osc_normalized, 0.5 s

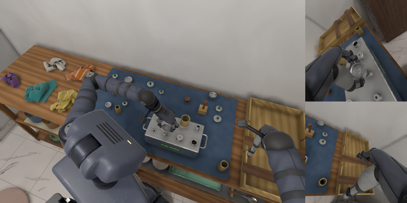R 508 -309 360, 0 0 -100, 100 0 0, 96, tips 15 -12 123, 21 106 124, 4 106 125, -13 107 122, -28 104 102. L 416 47 186, 1 0 -100, -38 93 0, 41, tips 16 -18 124, 24 -74 126, 6 -74 125, -10 -43 56, -22 -42 51. Base. Camera 33 -200 1029, 44 39 -81, 65 -76 -1

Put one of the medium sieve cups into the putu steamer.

[0.000, 0.000, 0.000, 0.000, 0.000, 0.000, -1.00, 0.000, 0.000, 0.000, 0.000, 0.000, 0.000, 0.000, 0.000, 0.000, 0.000, 0.000, 0.000, 0.000, 0.000, 0.000, -0.026, -0.012, -0.079, 0.005, -0.009, -0.023, 0.45, 0.000, 0.000, 0.000, 0.000, 0.000, 0.000, 0.000, 0.000, 0.000, 0.000, 0.000, 0.000, 0.000, 0.000, 0.000, 0.000, 0.000, 0.000]
